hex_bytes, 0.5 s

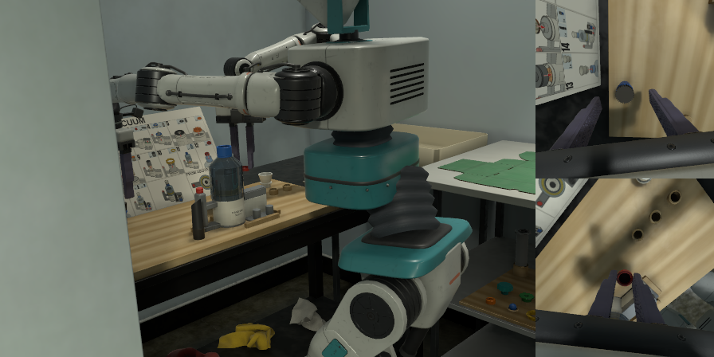R -86 370 1577, 0 100 1, 97 1 -22, 27. L -414 399 1470, 0 100 0, 78 0 -63, 83. Base. Camera 512, -1 25 97, 100 6 0

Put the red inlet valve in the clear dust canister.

4EB7CB36A7FC7F35B3FFC80080080080080080059F800800800
